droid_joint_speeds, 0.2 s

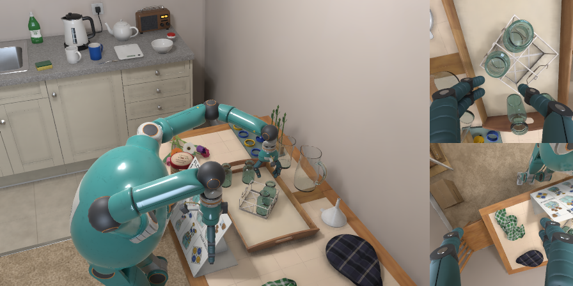R joints 50 146 -12 93 -36 108 96, 283 -429 505, 0 0 -100, 0 100 0, 126, tips 0 -75 146, 12 74 147, -12 74 147. L joints 101 61 -74 80 -87 86 -135, 593 238 162, 5 0 -100, -100 -5 -5, 56, tips 0 37 145, 12 -36 146, -12 -36 146. Torso joints 430. Base. Camera 217 -1258 1454, 7 80 -59, 100 -7 2

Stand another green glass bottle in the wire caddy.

[0.00, -0.01, -0.01, 0.00, 0.00, 0.00, -0.01, 0.00, 0.000, 0.000, 0.000, 0.000, 0.000, 0.000, 0.000, 0.000, 0.000, -0.13, 0.51, 0.07, 0.32, 0.11, 0.06, -0.01, 0.55, 0.000, 0.000, 0.000, 0.000, 0.000, 0.000, 0.000, 0.000, 0.000, 0.000, 0.000, 0.000, 0.00]
